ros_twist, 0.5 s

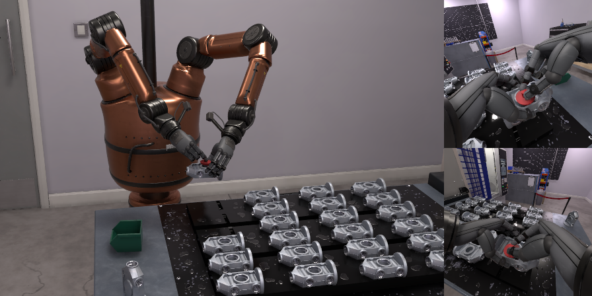R 589 106 158, 3 71 -70, 100 -3 1, 0, tips 12 29 105, 13 47 106, 5 37 56, -8 35 50. L 601 114 127, 7 -65 -76, -99 1 -10, 49, tips 13 -7 105, 18 -68 105, 3 -68 105, -11 -68 102. Camera 2151 -170 747, -92 20 -33, 21 98 1

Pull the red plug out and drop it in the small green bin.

right_twist: {linear: {x: 0.025, y: -0.103, z: 0.032}, angular: {x: 0.00, y: 0.00, z: -0.06}}
right_gripper: {position: 0.000}
right_thumb: {thumb_x: 0.000, thumb_y: 0.000, thumb_z: 0.000}
right_index: {index_x: 0.000, index_y: 0.000, index_z: 0.000}
right_middle: {middle_x: 0.000, middle_y: 0.000, middle_z: 0.000}
right_ring: {ring_x: 0.000, ring_y: 0.000, ring_z: 0.000}
left_twist: {linear: {x: 0.000, y: 0.000, z: 0.000}, angular: {x: 0.00, y: 0.00, z: 0.00}}
left_gripper: {position: 0.034}
left_thumb: {thumb_x: 0.000, thumb_y: 0.000, thumb_z: 0.000}
left_index: {index_x: 0.000, index_y: 0.000, index_z: 0.000}
left_middle: {middle_x: 0.000, middle_y: 0.000, middle_z: 0.000}
left_ring: {ring_x: 0.000, ring_y: 0.000, ring_z: 0.000}
